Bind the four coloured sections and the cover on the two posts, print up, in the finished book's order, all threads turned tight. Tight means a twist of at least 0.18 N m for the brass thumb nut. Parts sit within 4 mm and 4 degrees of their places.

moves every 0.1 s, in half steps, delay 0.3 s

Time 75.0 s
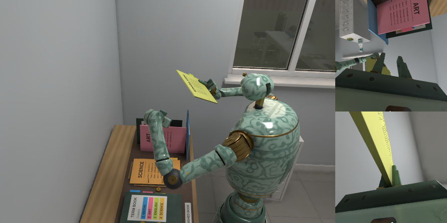C531 R555678647430441460564423502007e664700661 L502695557524555580415472544034e514716468

R464500442471498478500e480512501 L494480455493506539500
R451506440472496477500e460516502 L495478453493506539500
R442510439475494476500e444524501 L495476453491506538500
R436514437480494477500e432522500 L495474453491508538500
R434520436483492479500e424512502 L496470452491508538500
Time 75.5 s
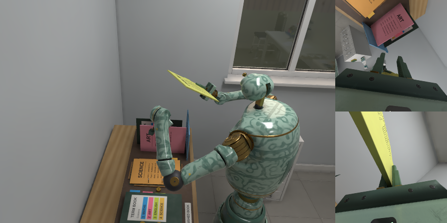C531 R549678634417448480548415522007e666703660 L500691545506565576432447551034e514710460

R434524434487494479500 L499468451491508538500
R433528428491498477500 L500468450490508537500
R436530420493504478500 L501468452489508534500
R443536413497508479500 L502470458491508528500
R451542409502510479500 L502474465492506523500
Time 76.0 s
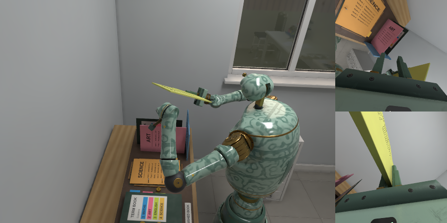C531 R532685618407466483526411536007e649706661 L500683533488570571457432559034e515703452

R460548405503514481500 L502478472493504517500
R473552407505516486500 L503488485496502509500e502496494
R482558408508518488500
R492564412510520492500
R498570417512520493500 L501498498
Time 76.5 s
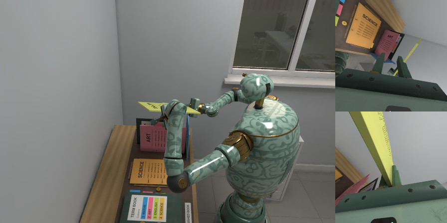C531 R519697595401487494510406533007e623704655 L500677523476571566475430567034e517696445

R504576423515518496500
R505582431519516496500 L503498499
R503592446522516496500
R499598463522516496500
R496604481524514497500
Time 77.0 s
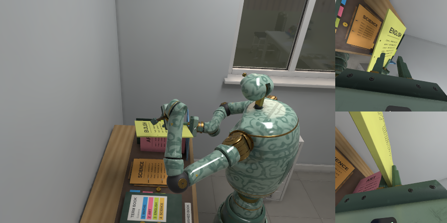C531 R517716574401496512507402520007e604722634 L500676523476571566476430567034e517696445

R494604494525512495500
R492592504522510496500e500516471
R493572510515506496500
R495552511509504497500
R497538508506502499500
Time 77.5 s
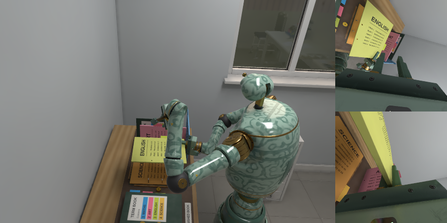C531 R516743567403497525502400496007e602735618 L500676523476571566476430567034e517696445

R498518503503500502500
R500504500501500503500
hold
hold
R502496501
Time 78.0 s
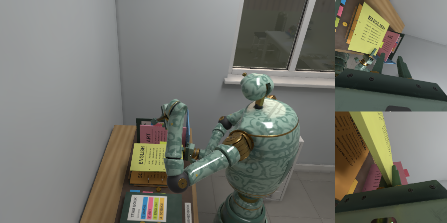C531 R515754569404497527500401487007e602736615 L500676523476571566476430567034e517696445

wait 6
R502496501
hold
hold
hold
R498498499
R496502499
R493526507502502501500
R494550513504502501500
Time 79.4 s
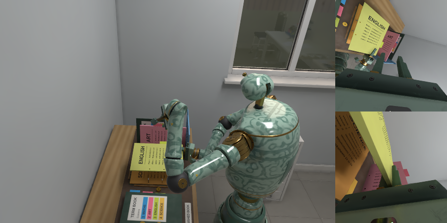C531 R515754569404497527499401487007e602736615 L500676523476571566476430567034e517696445

R498558511504500501500
R501548506
R502528501
hold
hold
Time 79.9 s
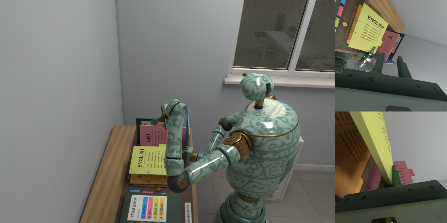C531 R513763571404497528499401484007e602738612 L500677523476571566476430567034e517696445

hold
hold
R501506498497502501500
R501514498495504497500
R501516498
R500510500
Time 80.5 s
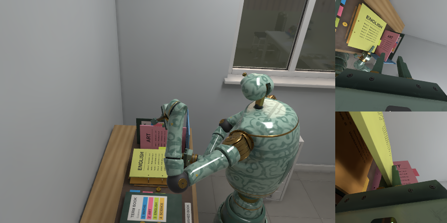C531 R513766571404497528498401484007e603739611 L500676523476571566476430567034e517696445

hold
hold
hold
hold
hold
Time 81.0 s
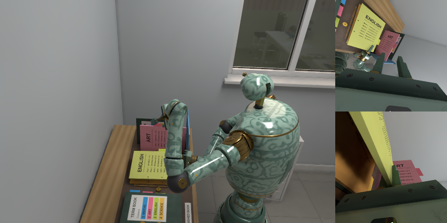C531 R513770571404500530495401486007e603740609 L500676523476571566476430567034e517696445

R503498499499500502500
R503500499
R503504499
R501508498
R501512498
R500512500
hold
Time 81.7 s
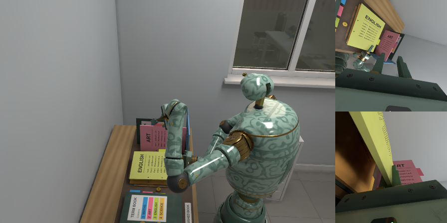C531 R513771571404501530495401486007e603740609 L500676523476571566476430567034e517696445

R501504498
hold
R501500498
hold
hold
R498490499504498501500
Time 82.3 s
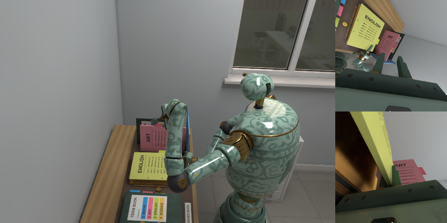C531 R513773571405500530496401488007e604741607 L500676523476571566476430567034e517696445

R497482501504496501500
R498488499
R500500500
R501508498
R501510498
R501508498
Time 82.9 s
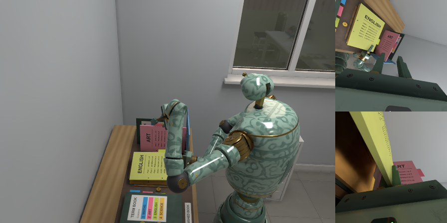C531 R513772571404500528495401485007e603740609 L500676523476571566476430567034e517696445

hold
R501498498
hold
hold
R501498498499498502516
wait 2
